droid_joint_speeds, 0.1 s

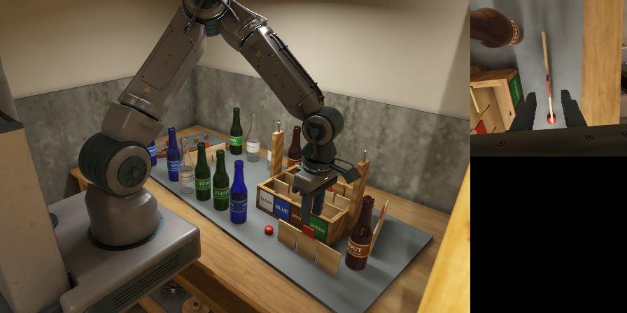R joints -2 38 -57 119 45 47 13, 374 -291 999, 0 1 -100, -100 9 0, 34. Torso joints 605. Base. Camera -243 -594 1477, 67 59 -44, 66 -75 0

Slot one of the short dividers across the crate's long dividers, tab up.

[0.32, 0.32, 0.44, 0.04, 0.46, -0.34, -0.35, 0.69, 0.002, 0.000, 0.000, 0.00]
